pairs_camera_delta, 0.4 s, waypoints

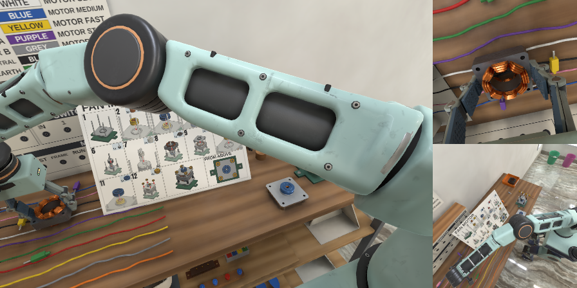R -423 167 573, -3 64 77, -94 24 -24, 79. Base. Camera 489, -6 -81 -59

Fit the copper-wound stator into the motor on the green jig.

position x=+43 y=-50 z=-77 rotation rx=+0.1 ry=-0.1 rz=+0.1 grip=-11
